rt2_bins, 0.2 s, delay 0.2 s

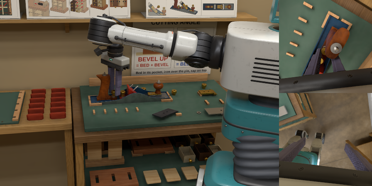R 269 -200 302, 0 0 -100, 0 -100 0, 128. L 293 602 61, -1 0 -100, 47 88 0, 28. Base. Camera -977 162 682, 88 23 -42, 27 -96 4

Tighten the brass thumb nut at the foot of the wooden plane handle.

0 128 128 128 128 128 128 0 128 128 128 128 128 120 222 128 128 128
